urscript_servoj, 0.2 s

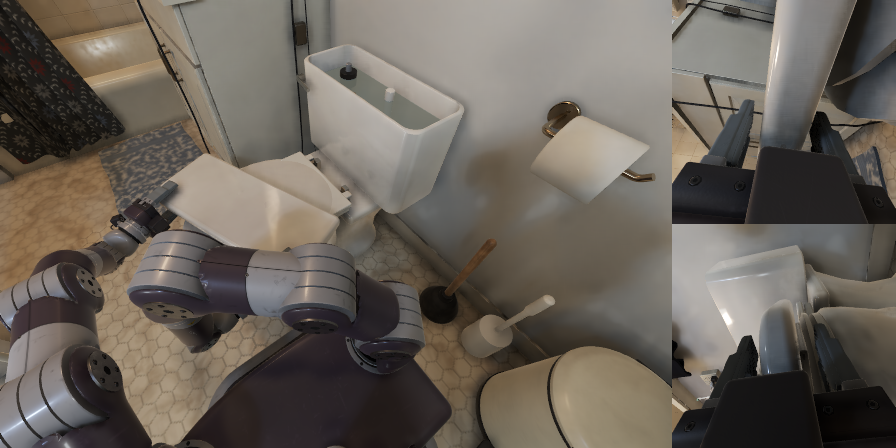R joints -52 42 27 101 135 -98 82, 303 -133 50, 13 -99 0, 0 0 -100, 60. L joints 3 58 29 49 -72 -74 -49, 667 16 50, 45 -89 0, 0 0 -100, 60. Torso joints 97. Camera 1 -43 608, 48 -35 -81, -58 -81 0
servoj([-0.9131, 0.7267, 0.4646, 1.7623, 2.3493, -1.7055, 1.4396]) # right
rq_move(91) # right
servoj([0.0516, 1.0087, 0.5126, 0.8575, -1.2590, -1.2888, -0.8584]) # left
rq_move(92) # left
set_torso([0.097])

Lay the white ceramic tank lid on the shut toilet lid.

servoj([-0.9681, 0.7625, 0.4335, 1.6995, 2.3979, -1.7555, 1.4063]) # right
rq_move(83) # right
servoj([0.1023, 0.9556, 0.5514, 0.9095, -1.2895, -1.3323, -0.8843]) # left
rq_move(83) # left
